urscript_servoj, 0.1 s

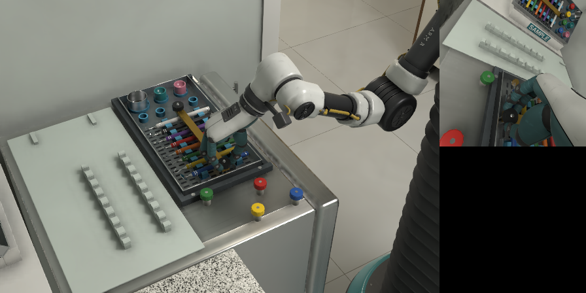R joints 25 6 99 -8 -85 20, 553 -305 48, 3 -1 -100, 92 -38 4, 15, tips 9 30 124, 25 58 124, 4 62 126, -10 42 56, -22 42 51. Torso joints 344. Base. Camera 1054 452 901, -41 -63 -67, -83 55 -1
servoj([0.4396, 0.1070, 1.7227, -0.1387, -1.4839, 0.3457])
rq_move(215)
set_thumb([0.009, 0.030, 0.124])
set_index([0.025, 0.058, 0.124])
set_middle([0.004, 0.062, 0.126])
set_ring([-0.010, 0.042, 0.056])
set_little([-0.022, 0.042, 0.051])
set_torso([0.344])
set_base([0.000, 0.000, 0.0000])

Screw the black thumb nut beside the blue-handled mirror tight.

servoj([0.4429, 0.1097, 1.7177, -0.1429, -1.4879, 0.3519])
rq_move(206)
set_thumb([0.009, 0.028, 0.124])
set_index([0.025, 0.061, 0.124])
set_middle([0.005, 0.065, 0.126])
set_little([-0.022, 0.041, 0.051])
set_base([0.000, 0.000, 0.0002])
